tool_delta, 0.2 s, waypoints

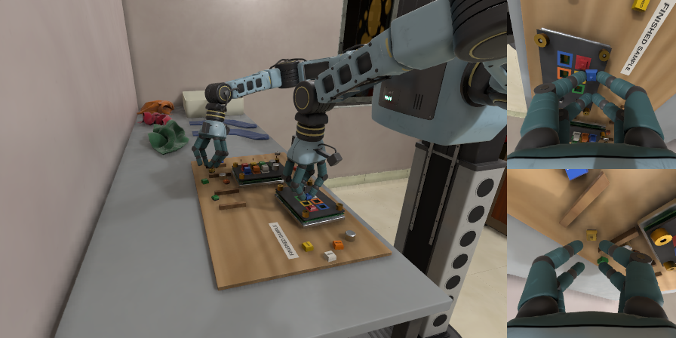R -144 354 878, -16 93 -33, 90 0 -44, 21, tips 19 -19 131, 19 18 131, -19 19 131, -19 -19 131. L 115 322 624, -5 100 6, -84 -1 -53, 12, tips 19 14 131, 19 -14 130, -19 -5 131, -19 7 130. Base. Camera 403, 0 39 92, 100 0 0

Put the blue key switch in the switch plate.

R500500500500500500501t500499500i500500501m500499500r500501500 L511457509502501521488t500498499i500504499m500503498r500496498 B500500500
